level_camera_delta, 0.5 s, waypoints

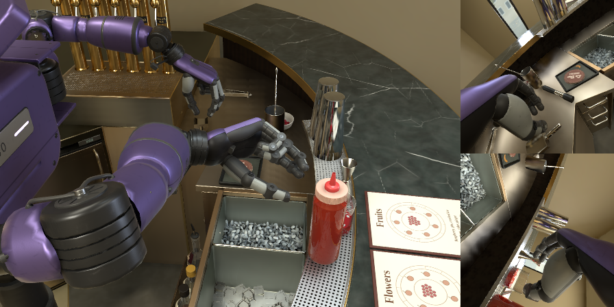R 130 724 872, 83 35 -43, 46 0 89, 87, tips 26 25 218, 42 138 220, 11 139 219, -17 70 116, -37 68 104. L -141 923 1585, 1 100 -2, -100 1 7, 30, tips 26 -54 218, 41 -110 220, 11 -110 220, -17 -70 115, -38 -68 104. Camera 1926, -2 59 81, 100 3 0

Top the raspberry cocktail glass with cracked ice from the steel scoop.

done
